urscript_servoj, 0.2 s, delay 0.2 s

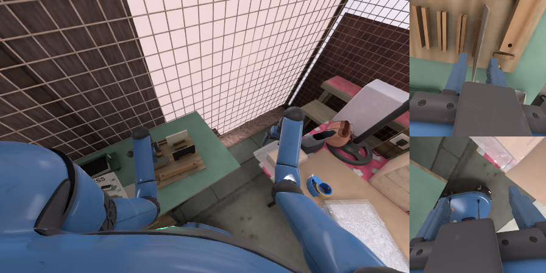R joints 2 33 79 0 -112 -2, 617 -234 226, 0 0 -100, 0 -100 0, 94. L joints 27 7 101 0 -108 -77, 431 397 137, 0 0 -100, -77 -64 0, 34. Torso joints 747. Base. Camera 102 18 903, 57 14 -81, 24 -97 0
servoj([0.0348, 0.5761, 1.3741, -0.0002, -1.9505, -0.0351]) # right
rq_move(0) # right
servoj([0.4776, 0.1258, 1.7646, -0.0004, -1.8929, -1.3497]) # left
rq_move(164) # left
set_torso([0.747])
set_base([0.000, 0.000, 0.0000])

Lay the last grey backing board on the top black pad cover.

servoj([0.4780, 0.1082, 1.6892, 0.0002, -1.7963, -1.3476]) # left
set_base([0.000, 0.000, 0.0001])
